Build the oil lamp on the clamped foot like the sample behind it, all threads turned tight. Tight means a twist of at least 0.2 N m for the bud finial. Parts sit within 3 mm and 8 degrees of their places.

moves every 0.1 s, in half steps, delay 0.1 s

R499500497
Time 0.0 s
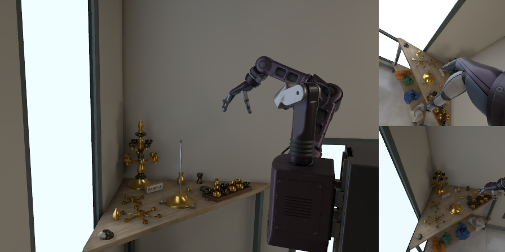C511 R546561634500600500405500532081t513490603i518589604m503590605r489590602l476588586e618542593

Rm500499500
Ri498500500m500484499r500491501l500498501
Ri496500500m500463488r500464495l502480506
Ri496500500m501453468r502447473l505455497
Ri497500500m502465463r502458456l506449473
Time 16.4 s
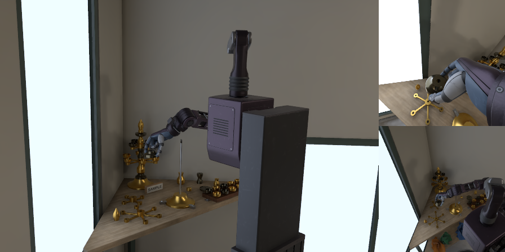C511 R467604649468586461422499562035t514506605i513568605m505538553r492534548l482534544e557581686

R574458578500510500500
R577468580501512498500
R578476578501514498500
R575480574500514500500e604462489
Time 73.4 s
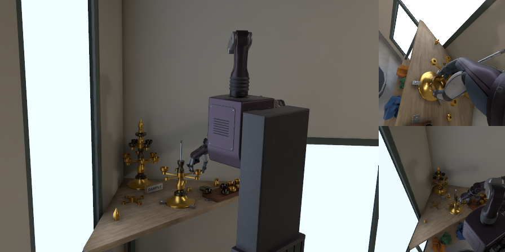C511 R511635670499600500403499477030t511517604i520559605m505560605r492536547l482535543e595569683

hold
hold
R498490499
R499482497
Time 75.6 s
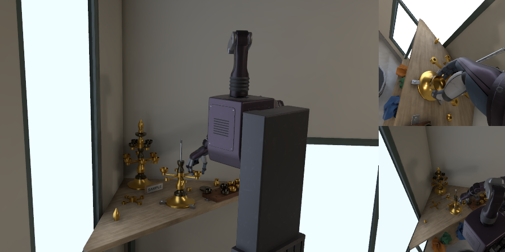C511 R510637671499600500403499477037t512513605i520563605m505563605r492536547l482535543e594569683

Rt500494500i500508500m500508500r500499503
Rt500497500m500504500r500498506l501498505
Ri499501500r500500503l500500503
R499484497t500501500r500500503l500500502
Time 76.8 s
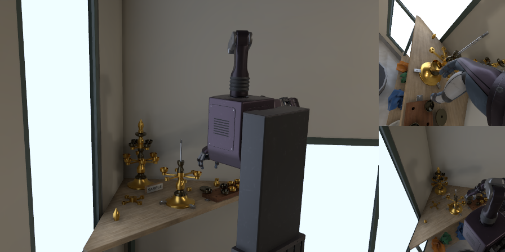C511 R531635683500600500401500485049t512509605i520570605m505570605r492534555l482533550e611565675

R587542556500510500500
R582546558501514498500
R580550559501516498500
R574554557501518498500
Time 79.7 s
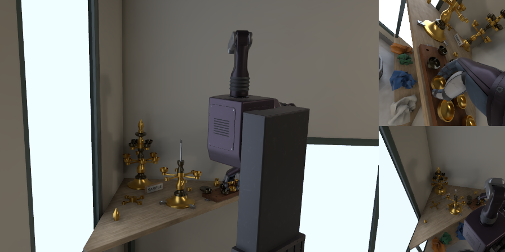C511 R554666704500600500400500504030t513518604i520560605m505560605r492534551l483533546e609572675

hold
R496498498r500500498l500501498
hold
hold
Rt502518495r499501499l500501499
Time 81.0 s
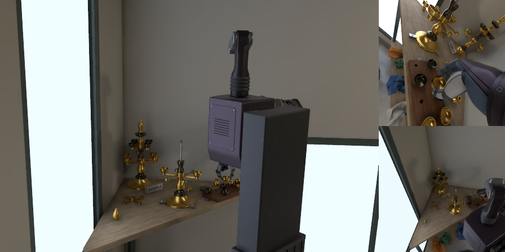C511 R540649703500600501400500504030t513518604i520561605m505560605r491535547l482535543e609566676

R395438487
R393440486
R391444485
R389452485
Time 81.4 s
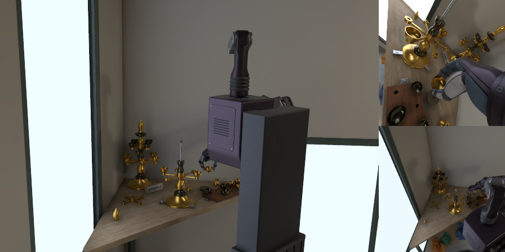C511 R520638700500600500400500504030t513518604i520561605m505560605r491535547l482535543e598564682

R388460484
R388470484
R392476484
R407486483
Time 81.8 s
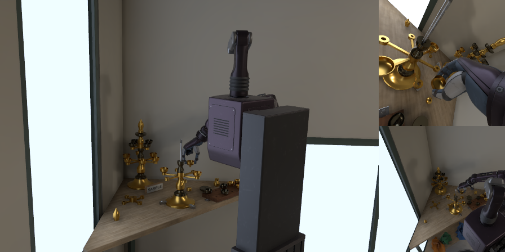C511 R495631697500600500400500504030t513518604i520561605m505560605r491535547l482535543e581563688

R430498486
R456506491
R479504493
hold
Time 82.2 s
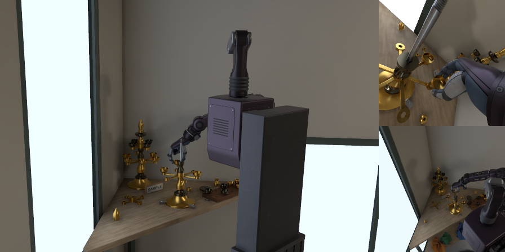C511 R487632696500600500400500504030t513518604i520561605m505560605r491535547l482535543e572564689

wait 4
R501500498
hold
hold
R502498496
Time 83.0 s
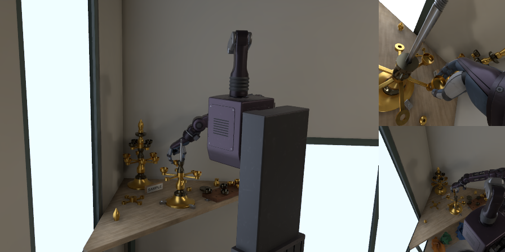C511 R488632696500600500400500504030t513518604i520561605m505560605r491535547l482535543e572564689

hold
hold
R500506496
R500512494
R500516496
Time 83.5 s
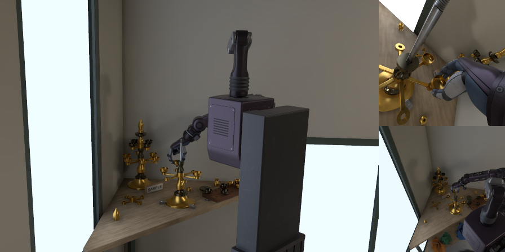C511 R488633696500600500400500504030t513518604i520561605m505560605r491535547l482535543e572564689

R500514496
hold
R499502497
hold
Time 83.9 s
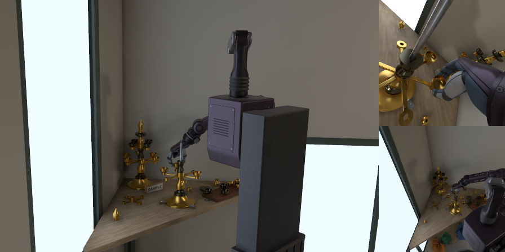C511 R488635696500600500400500504030t513518604i520561605m505560605r491535547l482535543e572565689

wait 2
R501502498
R501506498t501513497i498493498m500493498
R502506496t500505499i499497499m500498499
R500504496t500499500i500501500m500501500
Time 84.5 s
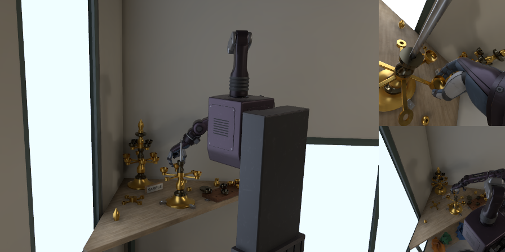C511 R488636696500600500400500504031t513517604i520561605m505561605r491535547l482535543e572566689

Rt500497500i501503500m500503500
Rt500496500i500505500m500505500
Rt500492500i500509500m500509500r500498502l500498502
Rt500494500i500507500m500507500r500499505l500499502
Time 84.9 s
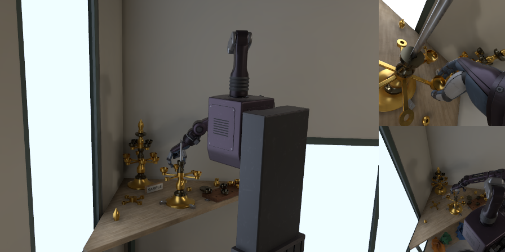C511 R488636696500600500400500504042t513512604i520567605m505567605r492535548l482535543e572566689

Ri500504500m500504500r500499505l500498504
hold
R499484497r500500502l500500501
R499456497r500500502l500500501e508474501
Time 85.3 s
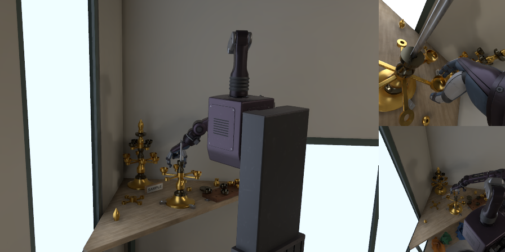C511 R488636696500600500400500504049t513509604i520570605m505570605r492534553l482533547e572566689

R511446500t499500500l501500501
R532464507r500500502
R561496519l500500501
R584522528l500500501
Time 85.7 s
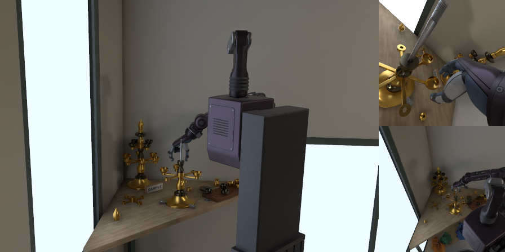C511 R493629697500600500400500504049t512509604i520570605m505570605r492534555l482533548e578562688

R599538532l500500501
R605544533l500500501
R605542535
R603542534
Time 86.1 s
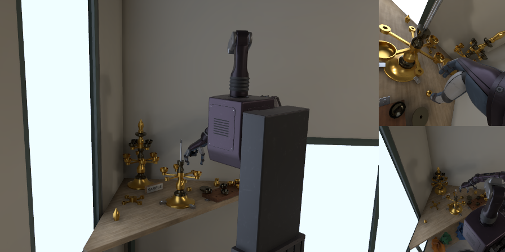C511 R514637705500600500400500504049t512509604i520570605m505570605r492534555l482533549e593566684

R603542534l501500501
R605540535
R604540536
R604538536
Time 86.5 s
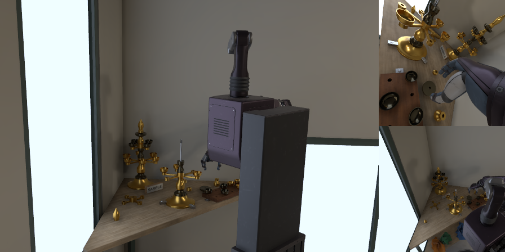C511 R534645712500600500400500504049t512509604i520570605m505570605r492534556l482533550e603568679

R600536537
R598536536
R581536529e503508497
R557536519e496512500
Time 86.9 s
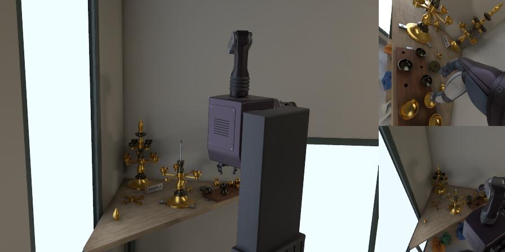C511 R553653719500600500400500504049t512509604i520570605m505570605r492534556l482533550e607570677

R530528510
R512516503
hold
hold
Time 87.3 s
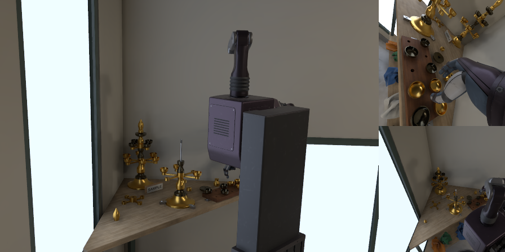C511 R557657721500600500400500504049t512509604i520570605m505570605r492534556l482533550e606572677

hold
hold
hold
R496498498
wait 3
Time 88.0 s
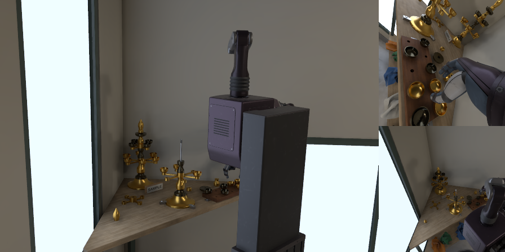C511 R557657721500600500400500504049t512509604i520570605m505570605r492534556l482533550e606572677

R489522506
R482542512
R482548512
R491538507t500506500i500494500m500494500e478540500
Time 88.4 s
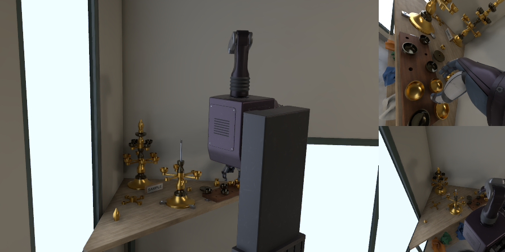C511 R555663723500600500400500504049t512509604i520570605m505570605r492534556l482533550e601577679

R497522501t500512500i500488500m500488500e491528496
R502510496t500512500i500488500m500488500e500518496
Rt500501500i499499500m500499500
R499500497t501506499i499499500m500499499r500500499l500500499
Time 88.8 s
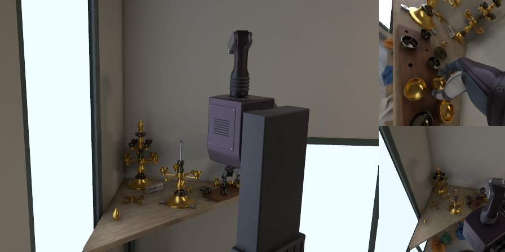C511 R555666723500600500400500504033t512516605i520561605m505562606r492534556l482533550e600581678

Rt502514497i499496499m500495498r500500497l500500498
Rt502517496i499492498m500492497
Rl500500498
Rt501516496i499490498m499490497r500500498l501500498
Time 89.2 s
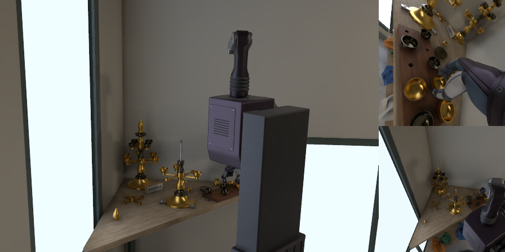C511 R555666723500600500400500504031t513518604i520561605m505562605r492534553l482533548e600581678

Rr500500498
R499484497m500491498r500500498l500500498
R499458497t501517496r500500498l500500498
R493434491
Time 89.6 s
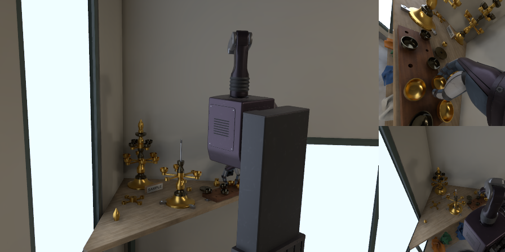C511 R554663723500600500400500504030t513518604i520561605m505561605r492534551l482533545e602579678

R486420477t500517496r500500498l500501498
R472422454500498500500
R458432433
R447444418r500501499l500501499
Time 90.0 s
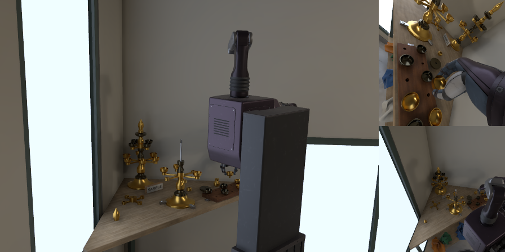C511 R549647714500600501400500503030t512518604i520561605m505561605r492534549l482534544e610569675

R443448412
R443448412
R443446412
R443446412t502517496r500501499
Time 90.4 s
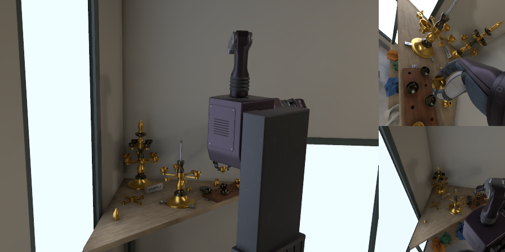C511 R539639699500600501400500503030t512518604i520561605m505561605r492534548l482535543e614565672

R443446412
R441450413
R438454414
R431464415
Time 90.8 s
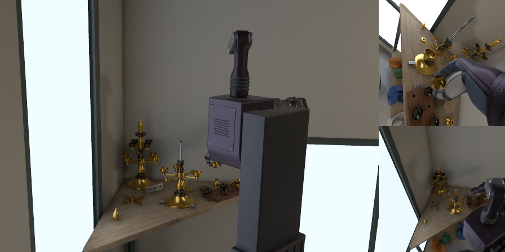C511 R526628680500600501400500503030t512518604i520561605m505561605r492535547l482535543e613565673

R425474419500502500500e446514536
R415490424
R410506430
R407518436
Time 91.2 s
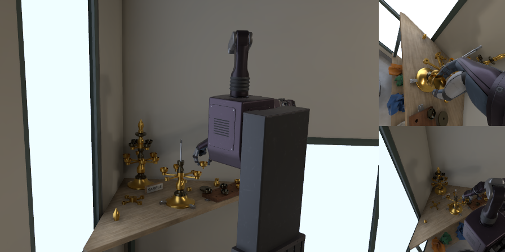C511 R512626667500600501400500503030t512518604i520561605m505561605r492535547l482535543e599569681

R411522444
R426526454
R448530468
R471526481
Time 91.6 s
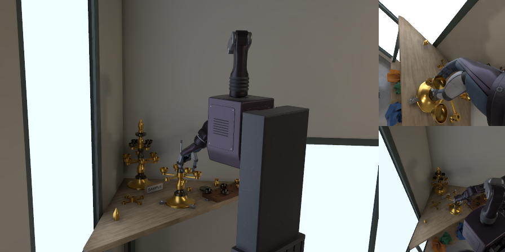C511 R497632658500600501400500504030t512518604i520561605m505561605r492535547l482535543e582578685

R489514491
hold
hold
hold
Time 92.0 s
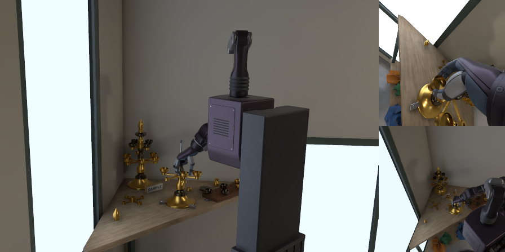C511 R496633657500600501400500504030t512518604i520561605m505561605r492535547l482535543e580580685

R501504498
R500508500
R500512500
R498510499
R499506497
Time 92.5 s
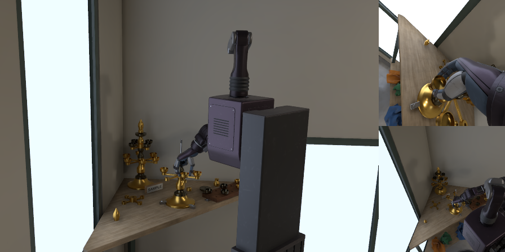C511 R496635658500600501400500504030t512518604i520561605m505561605r492535547l482535543e580581685

hold
hold
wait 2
R501500498
hold
